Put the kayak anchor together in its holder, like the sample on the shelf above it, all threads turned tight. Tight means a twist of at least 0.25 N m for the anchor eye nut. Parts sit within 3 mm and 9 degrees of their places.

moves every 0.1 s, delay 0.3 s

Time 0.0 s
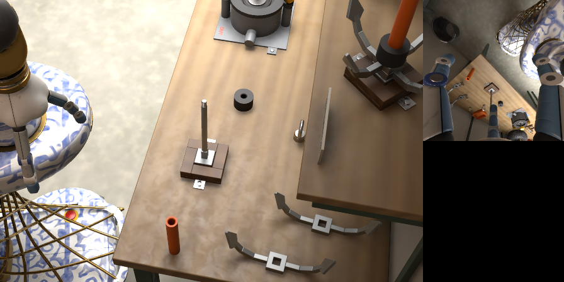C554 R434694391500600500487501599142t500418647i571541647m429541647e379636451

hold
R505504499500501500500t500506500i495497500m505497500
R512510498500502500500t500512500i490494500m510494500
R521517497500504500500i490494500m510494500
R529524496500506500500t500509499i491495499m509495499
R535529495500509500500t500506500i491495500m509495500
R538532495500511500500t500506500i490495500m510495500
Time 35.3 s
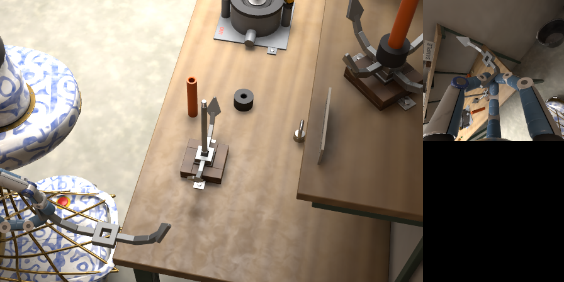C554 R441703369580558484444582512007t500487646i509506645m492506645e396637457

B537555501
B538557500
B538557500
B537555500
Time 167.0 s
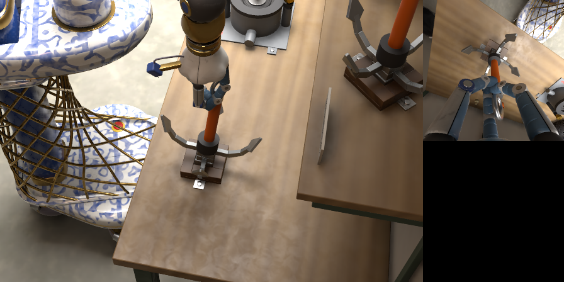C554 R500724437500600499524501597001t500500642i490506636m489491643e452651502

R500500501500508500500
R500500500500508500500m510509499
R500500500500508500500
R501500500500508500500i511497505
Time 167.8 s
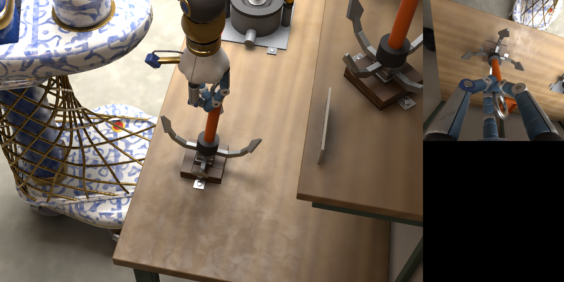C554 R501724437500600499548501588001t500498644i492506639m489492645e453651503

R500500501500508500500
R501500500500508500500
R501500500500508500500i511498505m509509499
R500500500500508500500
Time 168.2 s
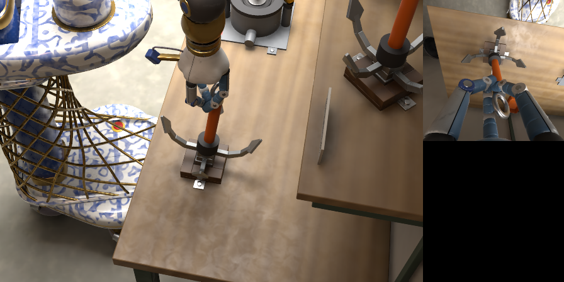C554 R500724437500600499557501582001t500498644i492506639m489492645e454651503

R500500500500508500500
R500500500500508500500t500498501
R501500500500508500500
R501500500499508500500
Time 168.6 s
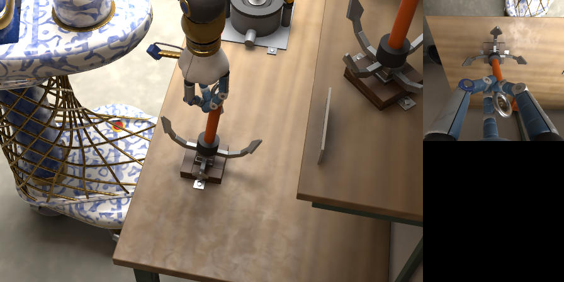C554 R500724437500600499568501573001t500498644i493506640m488492645e454651503

R500500500499508500500t500497501i511499505
R500500501500508500500
R501500500500508500500
R501500500500508500500
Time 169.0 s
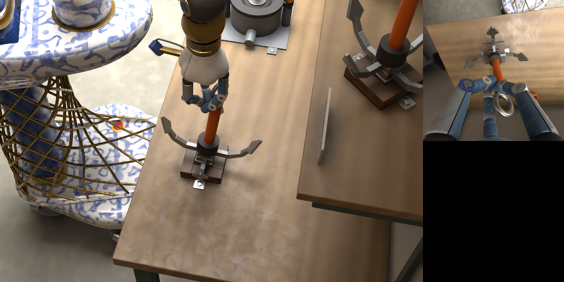C554 R501724437500600498575501566001t500498644i493506640m488492645e455651504

R501500500500508500500t500497501
R501500500500508500500
R500500500500508500500t500497501i511500505m508509500
R500500500500508500500t500497501
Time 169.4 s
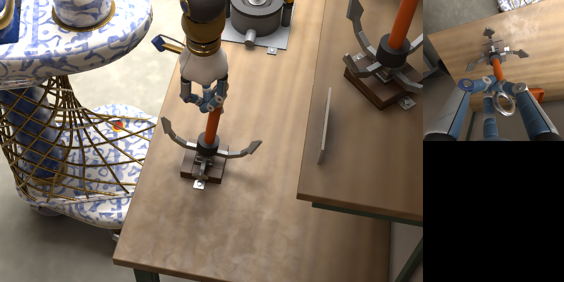C554 R500724437500600498583501556001t500497644i493506640m488492645e455651504

R501500500500508500500
R501500500500508500500
R501500500500507500500t500496502i510501505
R500500500500504500500
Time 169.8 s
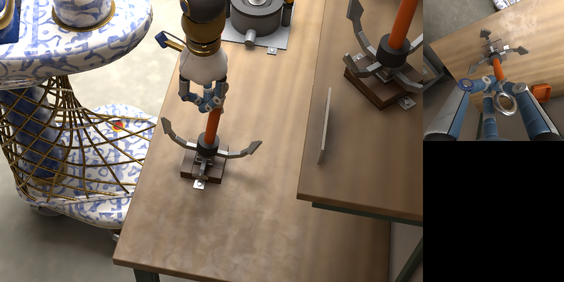C554 R500724437499600499589501545001t500497644i493506639m488492645e455651505

Rt500496501
hold
hold
Rt500496502i508506505m505505500
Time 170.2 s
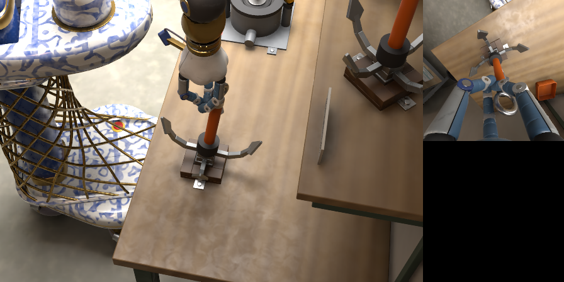C554 R500724437499600499592501538001t500496644i494506639m488492645e456651505

Rt500490503i513510506m500508501
Rt500480504i520514507m491513502
Rt500477503i523515506m485517502
Rt500482501i519511503m488516501
Rt500492500i515501501m493511501
Ri507496500m497506500
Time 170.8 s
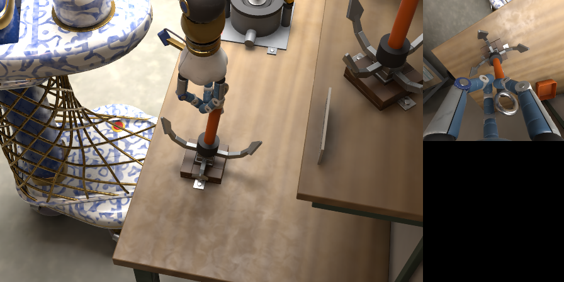C554 R500724437499600499592501538014t500483647i507513645m485500646e456651505

Rt500501500i502495500m500506500
Ri499497500m502506500
Rt500502500i499498500
Rm505505499
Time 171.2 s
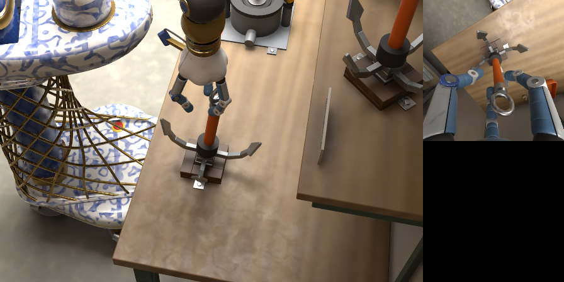C554 R500724437499600499593501538040t500471647i523517646m474509647e456651505

Ri500499500m504502499
Rt500502499i500499500m502499500
Ri500499500m500497500
Ri500498500
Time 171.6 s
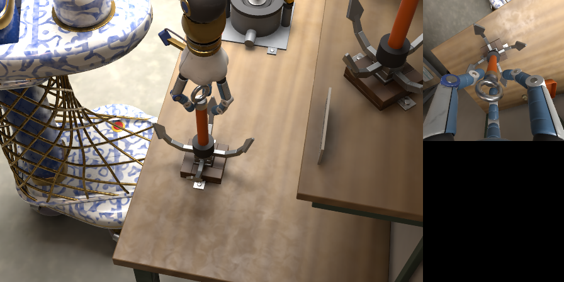C554 R501724437499600499592501538038t500473647i522515646m477514647e456651505

hold
hold
Rt500499500i501500500m499500500
Ri501501500
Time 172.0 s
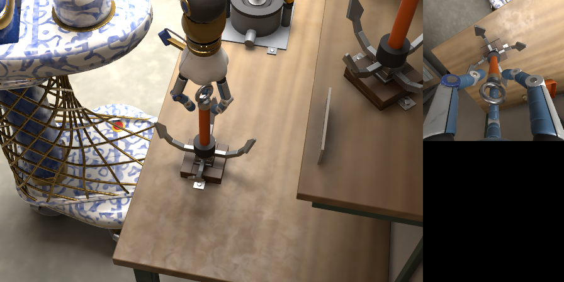C554 R501724437499600499592501538035t500475646i522513646m478513646e456651505

R500499500500497500500
R500499500500479500500
R500500500500460500500
R500500500500451501500
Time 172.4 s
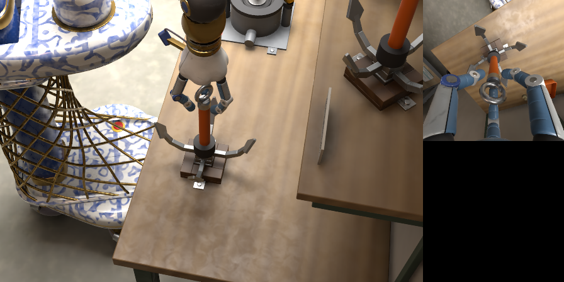C554 R501724437499600499592501539036t500474646i523513646m477513646e456651505

R501500500501449501500
R500500500501449501500
R500500500500450500500t500502500i498499500m502499500
R500499501500450500500t500504500i496498500m504498500
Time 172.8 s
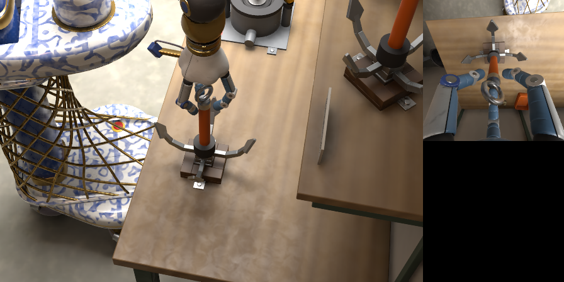C554 R501724437499600498556502583037t500474646i523513646m477513646e453651503

R500500501500453500500t500504500
R500500500501470500500t500504500i496498500m504498500
R500500500500489500500t500504500i496497500m504498500
Rt500504500i496498500m504498500
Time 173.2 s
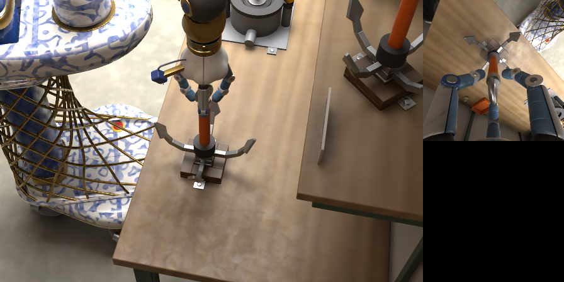C554 R501724437500600499484501599032t500476646i521512646m479512647e451651501

Rt500504500i496497500m504498500
Rt500499500i496498500m504498500
Rt500503499i496498498m504498498
Rt500511495i487492493m513492493
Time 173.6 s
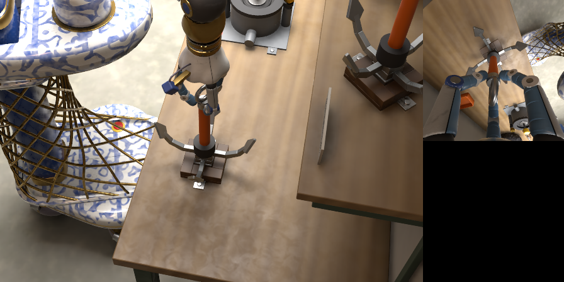C554 R501724437500600498466501594023t500480647i517510647m483510647e450651501

Rt500519490i478487485m522487485
Rt500523487i473485481m526485481
R500499500t500521489
Rt500521489m525485482
Rm525485483
R500499500500502500500
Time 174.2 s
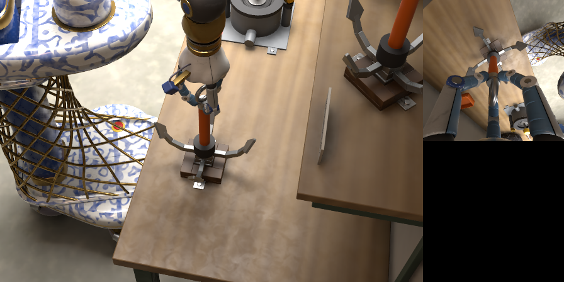C554 R501725437500600499466501594019t500482646i515509646m486509646e450651501

R500499500500505500500
R500499500500507500500
R500499500500508500500
R500499500500509500500
R499499500500509500500m523483483
R499499500500508500500
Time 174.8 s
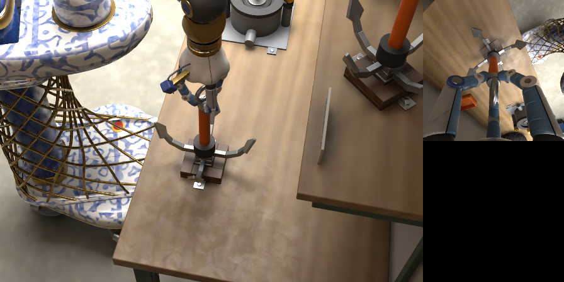C554 R501725437500600499472501596019t500482646i516508646m486509646e451651501

R500499500500508500500i472489482m522482483
R500499500500508500500
R499499500500509500500i470490482m521480483
R499499500500508500500
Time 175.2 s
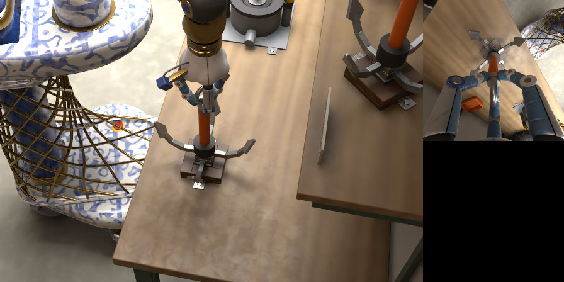C554 R501725437500600499485501599019t500482646i517506646m487510645e451651501

R499499500500505500500
R500499501500504500500i470492482m520478483
hold
R501499500500503500500i471493483m521476482
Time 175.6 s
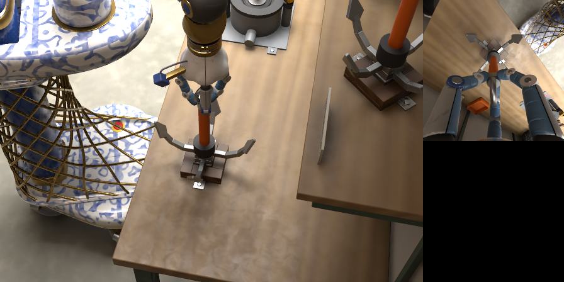C554 R501725437499600499496501600019t500482646i517506646m487512646e451651501

R500499500500503500500
R500499500500504500500
R500499500500507500500i471494483m521475482
R501499500500507500500
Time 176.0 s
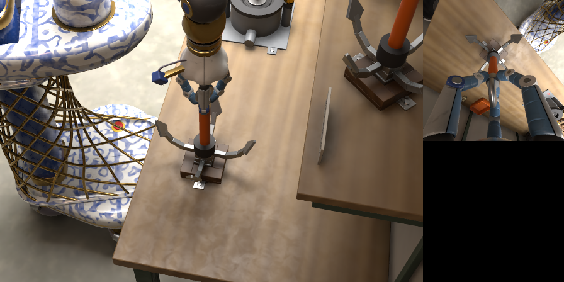C554 R501725437499600499500501600019t500482646i516506646m486512646e452651502

R501499500500505500500t501521489i471495483m520474481
R500499500500504500500
R500499500500504500500
R500499499500503500500t501521488i476491484m520473480
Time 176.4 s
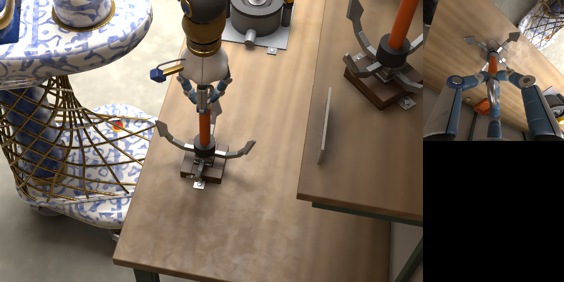C554 R501725437500600499507501600019t500482646i515506645m486512646e452651502

R500499499500503500500i477489485m519473481
R500499500500504500500
hold
R500500500499503500500i478490486m519472480
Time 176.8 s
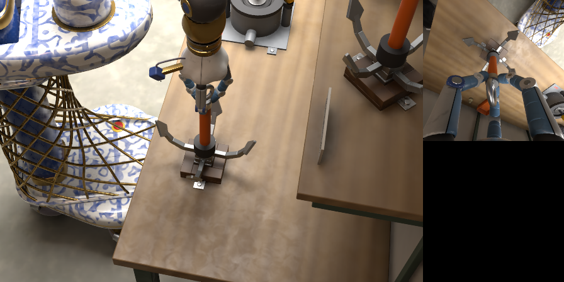C554 R501724437500600499512501599018t500481646i511511645m486511646e452651502

R500500499499504500500
R500499499500504500500
R500499499500504500500
R500499499500504500500t500523488i479491487
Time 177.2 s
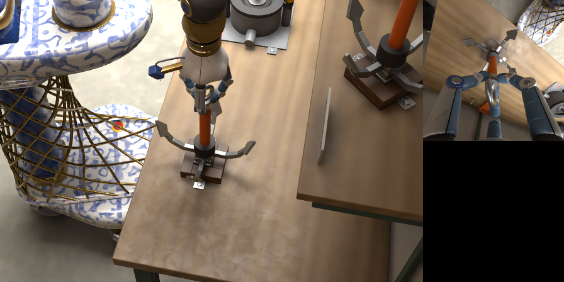C554 R501725437500600498516502599018t500481646i511509645m486511646e452651502

R500499500500504500500
R500500500500503500500t500523487i477489485m523480481
R501500500500503500500t500517490i476482482m519501492
R501501500500503500500t500510495i489488490m521506493
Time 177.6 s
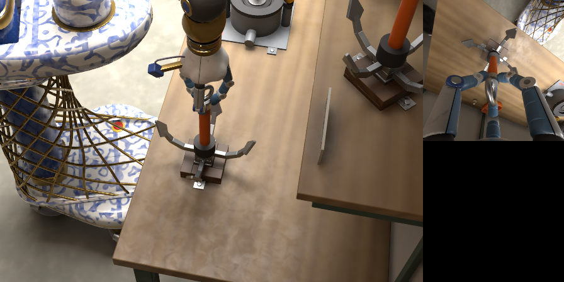C554 R501724437500600499521501598019t500482646i513510646m481499645e452651502

R501501501500503500500t500509496i491489492
R500501501500503500500t500491507i516503509m498517509
Rt500496506m500514508
Rt500500504i515503507m501513506
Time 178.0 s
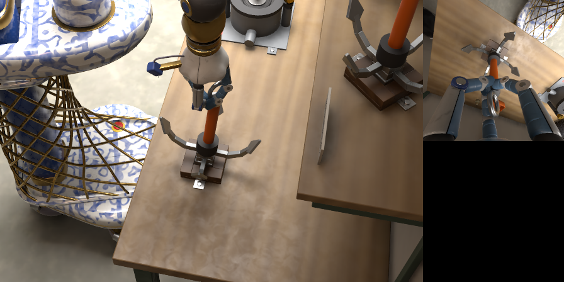C554 R501724437500600498525502597000t500494641i498505638m490491638e452651502

Rt500497500i507503503m496506502
Rt500489500i507506501m491509501
Rt500484500i510509500m486511500
Ri511509500m491508500
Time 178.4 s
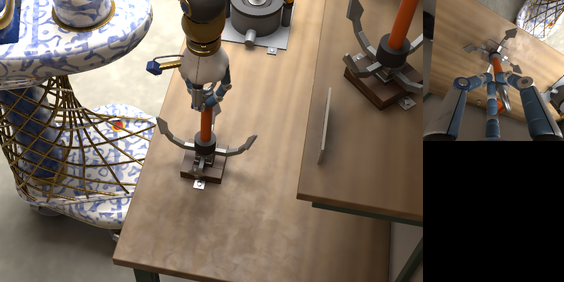C554 R501724437500600498527502596007t500491647i514506646m490504646e452651502

Ri508508500m495503500
Ri502502500m499500500
Ri498498500
Ri496497500
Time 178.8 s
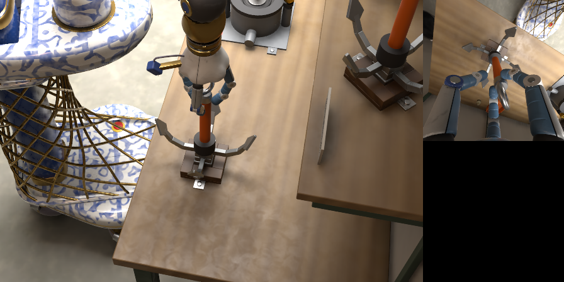C554 R501724437500600498527502596035t500475647i524514647m478513646e452651502

hold
hold
hold
hold
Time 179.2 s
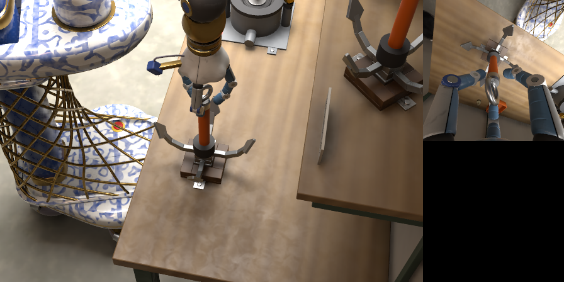C554 R501724437500600498527502596036t500475646i524514647m478513646e452651503

Rt500498500i501500500m499501500
hold
R500499500500496500500
R500500500500481500500
R500500499500467500500t500503500i497498500m503498500
R499500499500460501500t500505500i495498500m504498500
R499500500500463501500i495498500m504498500
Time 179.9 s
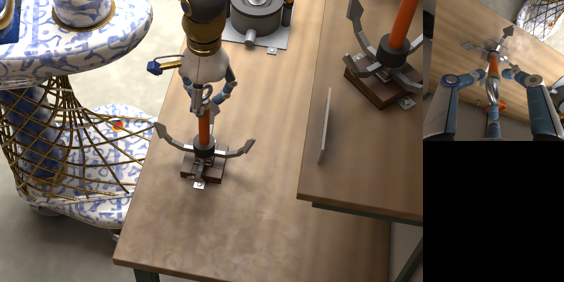C554 R501724437500600498521502598037t500473646i523513647m477514646e452651502

R500500500500478500500t500505500i495497500m504498500
Rt500505500i495497500m504497500
R500500500500499500500t500505500i495497500m504497500
Rt500505500i499499500m504497500
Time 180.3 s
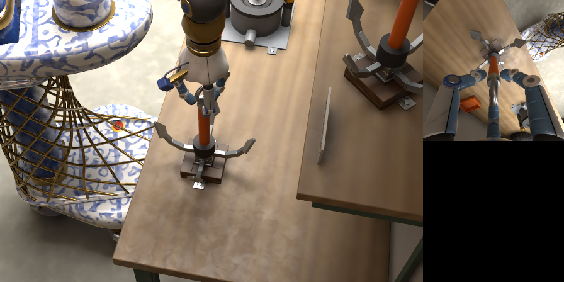C554 R501724437499600498472502596029t500477646i519511647m480512646e450651501

Rt500501499i497498498m502499499
Rt500509496i487493493m512493494
Rt500516491i477487486m521488487
Rt500519490i475486484m524486485
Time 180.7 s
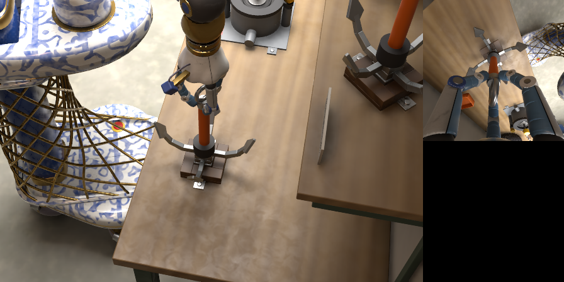C554 R501725437500600498466502594020t500483646i515509647m484509646e450651501

Rm524487485
Ri475486483m524486484
R500499500500501500500t500519490
R500499500500504500500m524486484
R500499500500507500500t500520489i474485482m525486483
R500499500500508500500i473485482m525485483
R500499500500508500500i472486481m525484482
R500499500500508500500
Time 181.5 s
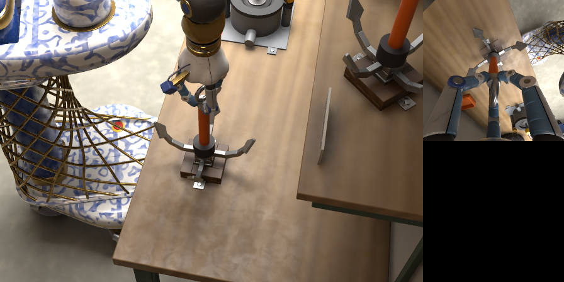C554 R501725437500600498470501595019t500483646i515508646m484510646e450651501

R500499500500508500500
R500499500500508499500i471488481m523482483
R500499500500509499500
R500499500500509500500
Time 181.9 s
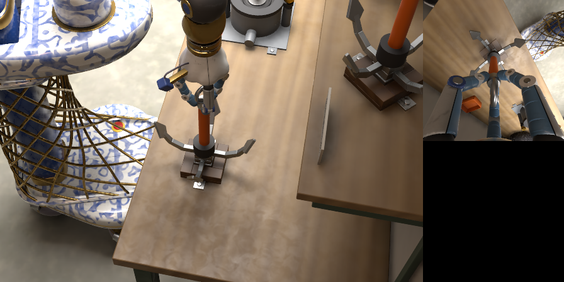C554 R501725437499600499483501598019t500483646i516507646m486511646e451651501

R500499500500508500500t500521488i470490481m522481483
R500499500500506500500
R499499500500504500500i469491481m521479483
R500499500500503500500
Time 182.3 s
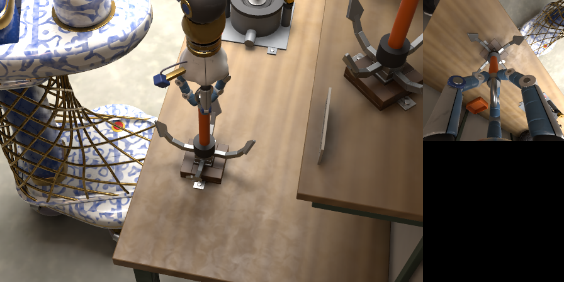C554 R501725437500600499495501600019t500483646i517506646m486512646e451651501

R500499501500503500500i470492482m522477482
R501499500500503500500
R501499500500503500500
R500499500500505500500i470494483m522476482
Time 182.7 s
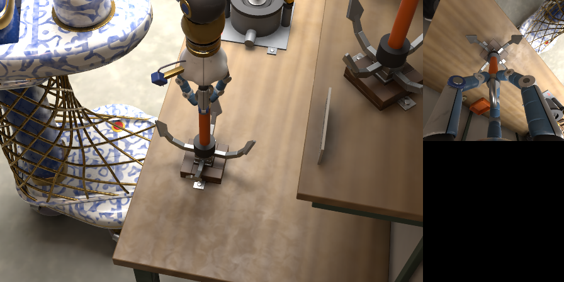C554 R500725437500600499500501600018t500484646i515505646m485512646e451651502

R500499500500508500500
R500499500500509500500i470495483m521475482
R501499500500508500500i470496483m521474481
R501499500500506500500
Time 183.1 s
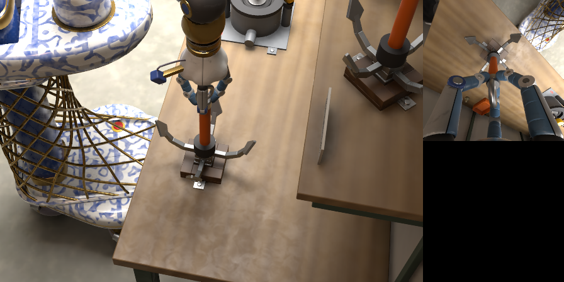C554 R501725437500600499505501600018t500484646i515505646m485513646e452651502

R500499500500504500500i470498483m521472481
R500499500500504500500
R500499500500504500500i470499483m520471480
R501499500500504500500
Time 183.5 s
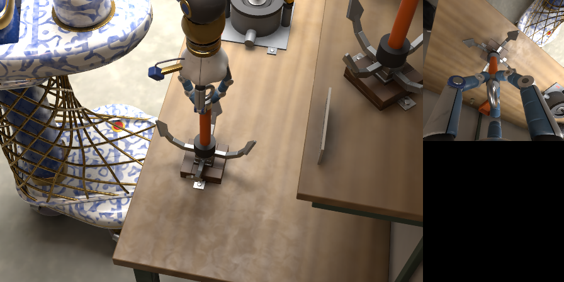C554 R501725437500600499515501599018t500484646i514504646m485514646e452651502

R501499500500504500500t501520489i470500484m520470480
R500499501500503500500
R500499501499503500500t501514492i469497482m529487481
R501500501500503500500t500506498i491483490m521505493
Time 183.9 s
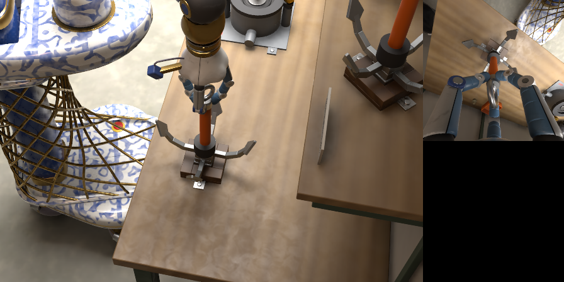C554 R501725436500600499520501598016t500488644i514507646m479500645e452651502

R501500500500503500500t500504499
R501500500500503500500i494483492m520506493
R500500501500503500500t500508498i492483492m525502489
R500500500500505500500t500509497i491483491m526501487
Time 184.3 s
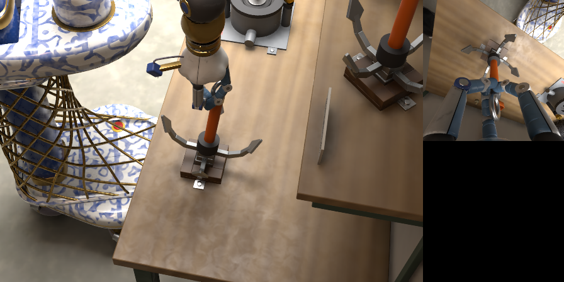C554 R501724437500600499523501597001t500500638i493509638m490489639e452651502

R501500500500507500500t500510497i490483491m527501487
R501500500500508500500t500507499i495485496m522503492
R501500501500508499500t500501501i502490500m515507497
R501501501500508499500t500495503i510495505m508511502
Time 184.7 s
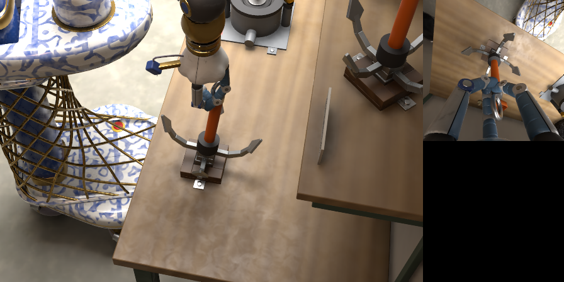C554 R500724437500600499531501595001t500500641i491507639m490490642e453651502

R500500500500508500500
R500500500500508500500t500496502i509496504
R500500500500508500500
R500500500500508500500
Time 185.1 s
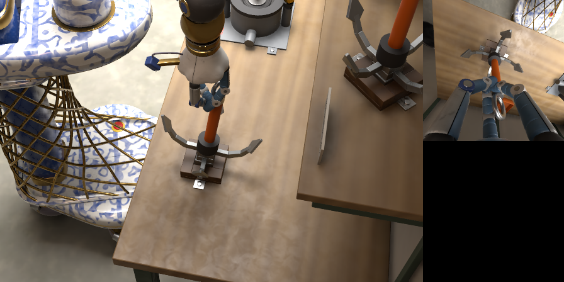C554 R501724437500600499541501591002t500499643i491506640m489490644e453651503

R501500500500508500500t500496502
R501500500500508500500
R500500500500508500500i508497504
R500500500500508500500i508497503
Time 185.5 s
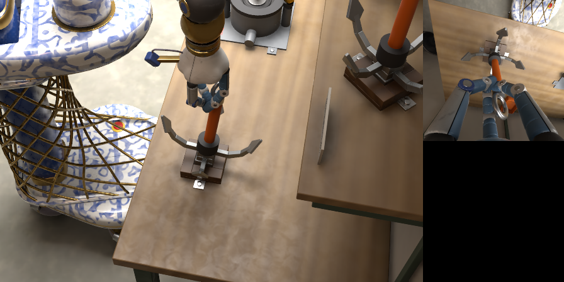C554 R501724437500600499552501586002t500498643i492506641m489491645e453651503

R501500500500508500500
R501500501500508500500t500495502i507498503
R501500501500508500500
R500500500500508500500
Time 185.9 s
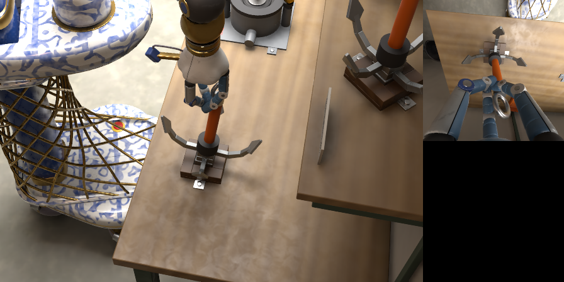C554 R500724437500600499562501579002t500498643i492506641m489491645e453651503

R500500500500508500500t500495502
R500500500500508500500t500494502i507499504
R501500500500508500500
R501500500500508500500i507499503
